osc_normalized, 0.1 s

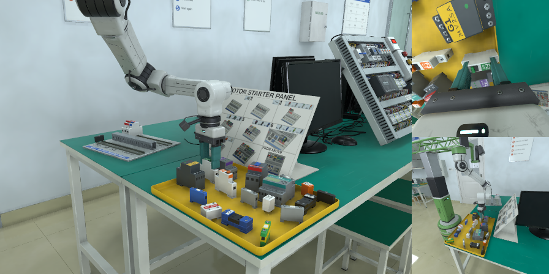R 594 -140 63, 0 -1 -100, 6 100 -1, 44. Base. Camera -68 -880 418, 63 73 -26, 75 -66 0

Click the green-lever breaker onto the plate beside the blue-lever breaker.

[0.000, 0.000, 0.034, 0.000, 0.000, 0.000, 0.27, 0.000, 0.000, 0.000]
